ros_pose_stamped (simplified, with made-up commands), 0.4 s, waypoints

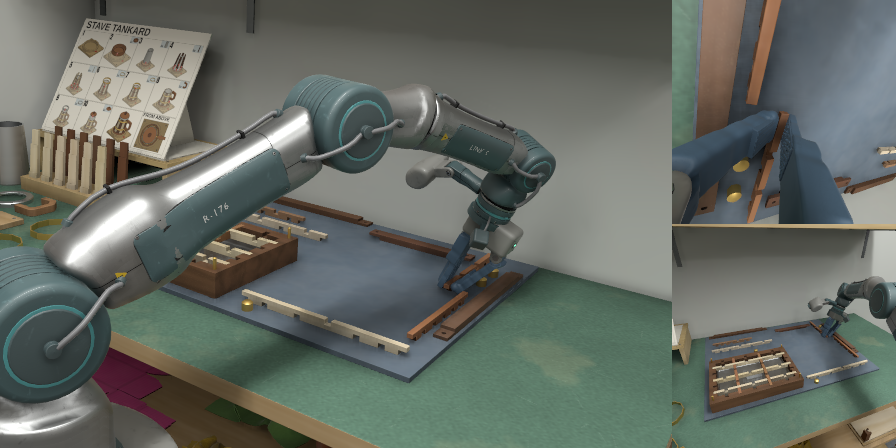R 729 -146 24, 0 39 -92, 0 92 39, 9. Base. Camera -363 -600 506, 80 51 -32, 55 -83 6
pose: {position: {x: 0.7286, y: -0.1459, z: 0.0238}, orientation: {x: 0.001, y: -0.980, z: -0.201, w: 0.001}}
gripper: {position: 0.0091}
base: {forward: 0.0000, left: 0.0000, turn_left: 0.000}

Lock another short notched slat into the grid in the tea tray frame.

pose: {position: {x: 0.7284, y: -0.1454, z: 0.0311}, orientation: {x: 0.001, y: -0.980, z: -0.200, w: 0.000}}
gripper: {position: 0.0000}
base: {forward: 0.0001, left: 0.0000, turn_left: 0.000}
